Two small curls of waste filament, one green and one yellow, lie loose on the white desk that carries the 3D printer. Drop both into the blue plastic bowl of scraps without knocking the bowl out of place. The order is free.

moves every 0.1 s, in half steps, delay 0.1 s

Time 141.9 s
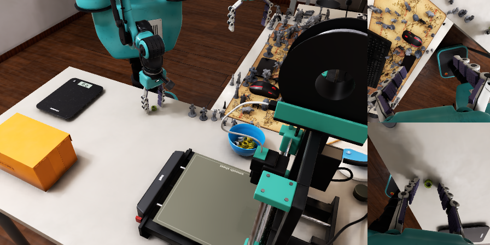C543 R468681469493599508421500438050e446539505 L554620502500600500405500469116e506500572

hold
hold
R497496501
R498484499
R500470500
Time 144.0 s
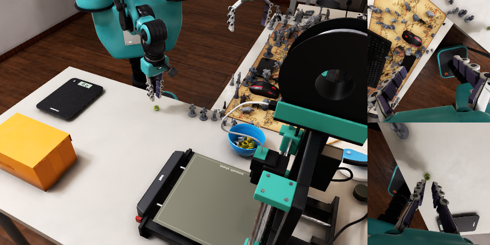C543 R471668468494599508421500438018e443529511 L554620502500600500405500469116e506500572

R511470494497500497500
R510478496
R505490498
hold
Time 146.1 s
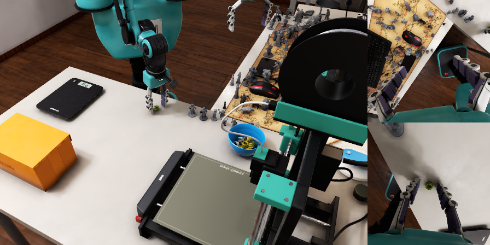C543 R472681469496600505421500438048e447539506 L554620502500600500405500469116e506500572

hold
R497496501
R497484501
R500470500
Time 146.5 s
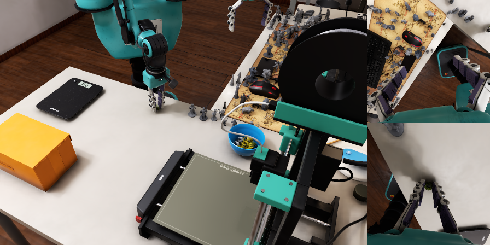C543 R472681469496600505421500438020e447539506 L554620502500600500405500469116e506500572

R503446497
R509430495
R511434494
R511450494
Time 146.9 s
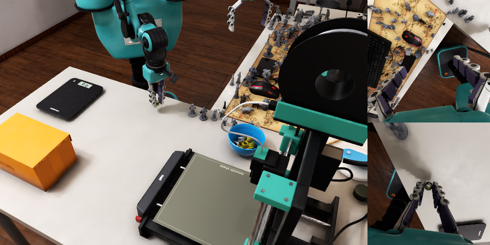C543 R473675469495600505421500438020e445533509 L554620502500600500405500469116e506500572

R507472494
R503486497
hold
hold
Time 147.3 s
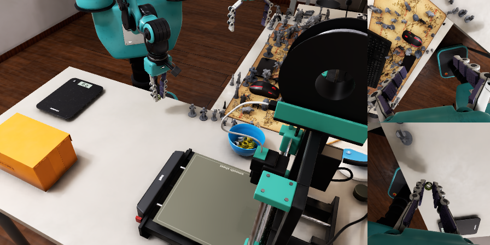C543 R475668467495600505421500438020e444529512 L554620502500600500405500469116e506500572

hold
R500486500
R503476497499500497500
R520462487496500494500
R538456474492500493500
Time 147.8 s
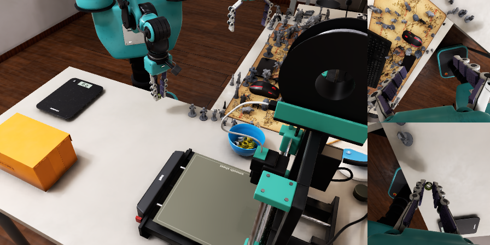C543 R475666467496600505421500438020e444527512 L554620502500600500405500469116e506500572

R566458457491500490500
R587466444487500489500
R604478434484500485500
R610486429483500484500
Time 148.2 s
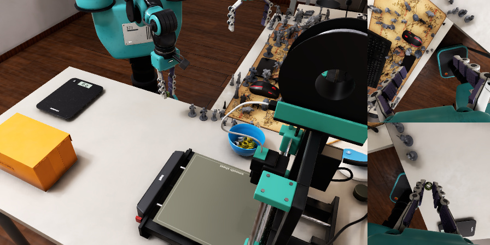C543 R485659460501600500421501438020e444525515 L554620502500600500405500469116e506500572

R610492428481500482500
R610496428481500482500
R610496428480500481500
R613498427480500481500
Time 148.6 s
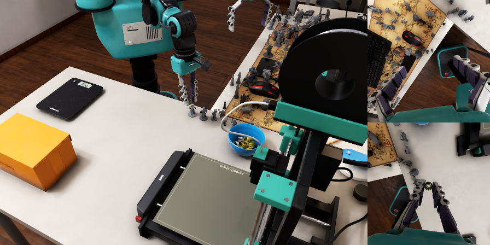C543 R505658448510599491421502438020e449531514 L554620502500600500405500469116e506500572

R613498427481500482500
R611498426481500482500
R610504429483500483500
R606512432483500484500
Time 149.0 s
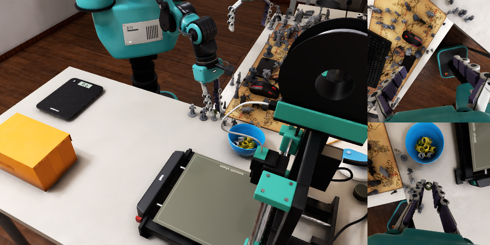C543 R525658435520596480422503438020e455540511 L554620502500600500405500469116e506500572

R589522443485500488500
R570530454487500489500
R543534472
R523530485
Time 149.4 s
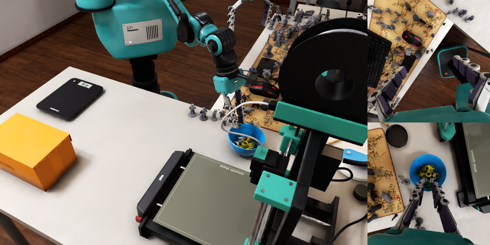C543 R540661425526593474422504438020e461553508 L554620502500600500405500469116e506500572

R509518495
hold
R497500501
hold
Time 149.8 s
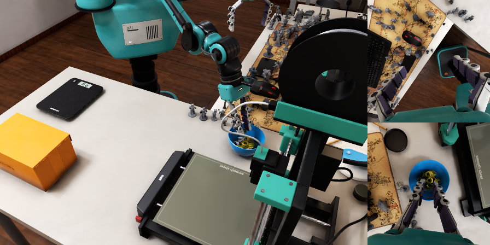C543 R545666422528592471422504438020e463559507 L554620502500600500405500469116e506500572

hold
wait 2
R497496501500500500532
hold
hold
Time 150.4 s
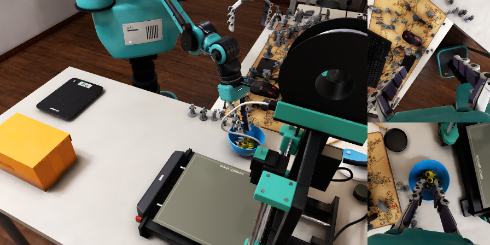C543 R545666422528591471422504438020e463559507 L554620502500600500405500469116e506500572

hold
hold
hold
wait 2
R496486505
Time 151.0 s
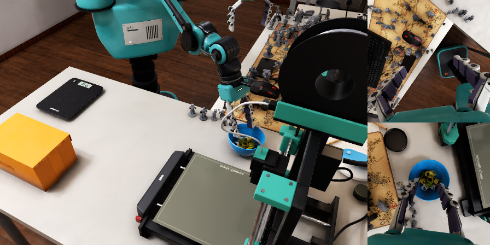C543 R545666422528592471422504438052e463559507 L554620502500600500405500469116e506500572

R490474509500500500508
R482456519
R472438528500500500540
R460422542500500500540
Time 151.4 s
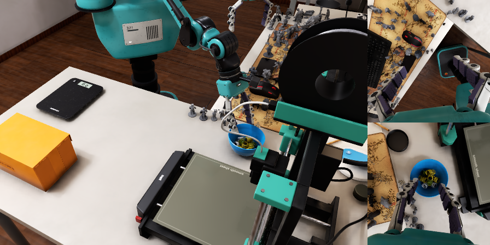C543 R543662424528592471422504438066e462555508 L554620502500600500405500469116e506500572

R448410555500500500539
R438408564
R434412569
R436426565
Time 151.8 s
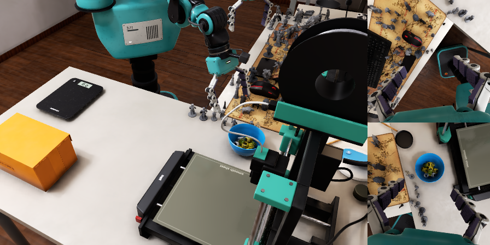C543 R534647433528591471422504438116e456537514 L554620502500600500405500469116e506500572

R443440557
R457458543
R471472529
R484484517
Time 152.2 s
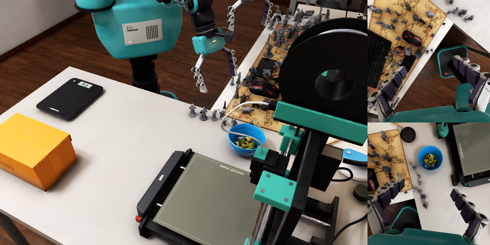C543 R525637443528591471422504438116e449522522 L554620502500600500405500469116e506500572

hold
hold
hold
hold
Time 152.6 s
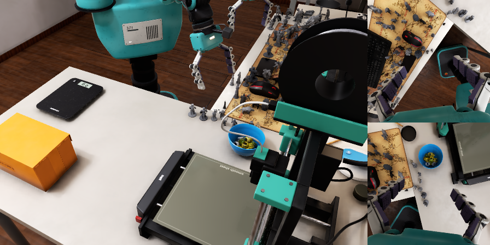C543 R524636444528592471422504438116e447520524 L554620502500600500405500469116e506500572

hold
hold
hold
hold
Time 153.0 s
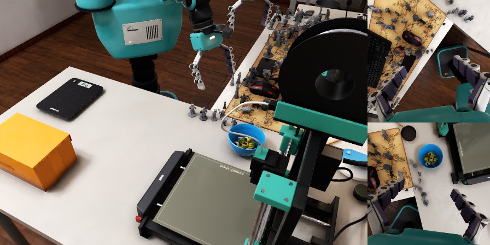C543 R524636444528592471422504438116e447520524 L554620502500600500405500469116e506500572

hold
hold
hold
hold
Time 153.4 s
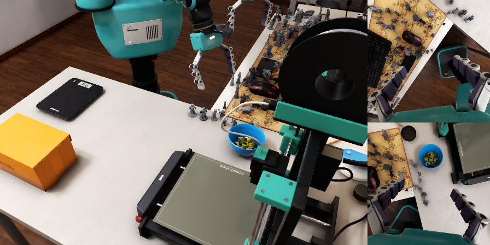C543 R524636444528592471422504438116e447520524 L554620502500600500405500469116e506500572

done
